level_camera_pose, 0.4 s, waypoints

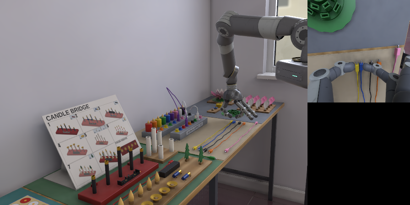R 460 542 1805, 7 100 -6, 76 -10 -65, 19, tips 0 -22 158, 30 125 157, 0 20 160, -30 125 157. Base. Camera 570, -1 23 97, 100 4 0
R615636701507600494576490435019t500500500i500500500m500500500r500500500 B500500500

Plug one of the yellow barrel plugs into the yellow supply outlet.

R609636690505600497578494438019t500499500r500499500
